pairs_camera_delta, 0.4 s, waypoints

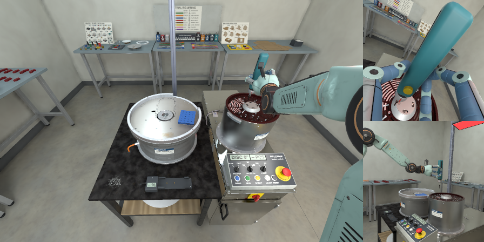R 357 -201 653, 20 -57 79, 98 13 -15, 23, tips 0 -33 146, 7 11 141, -8 11 141. Base. Head -1 43. Camera 737, 0 -74 -68

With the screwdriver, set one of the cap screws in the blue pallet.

position x=+3 y=+28 z=+34 rotation rx=+0.1 ry=+0.0 rz=+0.0 grip=-15 thumb thumb_x=+0 thumb_y=+39 thumb_z=-22 index index_x=+2 index_y=-24 index_z=-7 middle middle_x=-2 middle_y=-25 middle_z=-7 | base forward=+0 left=+0 turn_left=+0.0 | head pan=-0.1 tilt=-0.1
